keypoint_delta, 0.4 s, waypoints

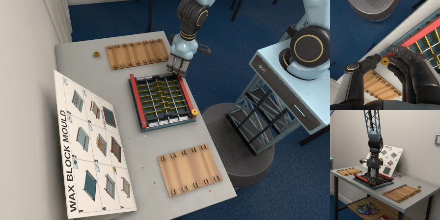R 151 738 662, 1 100 0, -44 0 -90, 19, tips 0 -23 176, 30 19 178, 0 20 178, -30 19 178. Camera 1610, 10 86 51, 99 -11 0

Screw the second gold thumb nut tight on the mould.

R499500501507500472488500525t500500500i500501500m500500500r500500500
